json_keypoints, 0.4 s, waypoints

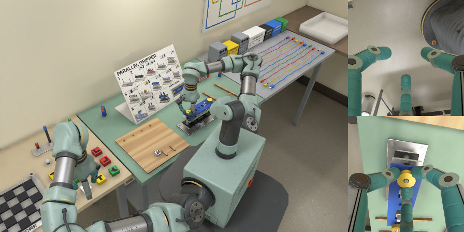R 365 -361 122, -1 1 -100, 80 -59 -1, 21, tips 0 -18 146, 17 7 146, -15 10 146. L 353 321 298, 0 0 -100, 0 -100 0, 50, tips 0 33 147, 29 -16 147, -29 -17 146. Base. Camera -174 647 1130, 39 -63 -67, -84 -55 3
{"right": {"points": [365.5, -361.6, 241.9, 348.6, -348.8, 122.1, 381.2, -372.9, 121.8], "thumb": [0.0, -18.2, 146.1], "index": [17.0, 7.1, 146.1], "middle": [-14.9, 10.5, 145.9]}, "left": {"points": [353.7, 321.0, 418.3, 353.4, 286.0, 298.3, 353.4, 356.2, 298.4], "thumb": [0.0, 33.2, 146.8], "index": [28.6, -16.3, 146.6], "middle": [-28.7, -16.5, 146.1]}, "base": [0.0, 0.0, 0.000]}

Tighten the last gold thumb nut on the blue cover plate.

{"right": {"points": [364.9, -361.5, 242.7, 368.5, -348.6, 122.8, 361.7, -373.4, 122.7], "thumb": [0.0, -0.9, 137.3], "index": [-5.2, -1.6, 134.1], "middle": [3.3, -3.3, 134.0]}, "left": {"points": [353.7, 320.9, 418.3, 353.5, 285.8, 298.3, 353.5, 356.3, 298.4], "thumb": [0.0, 33.4, 146.9], "index": [28.9, -16.4, 146.7], "middle": [-28.7, -16.6, 146.0]}, "base": [0.0, -0.1, 0.000]}
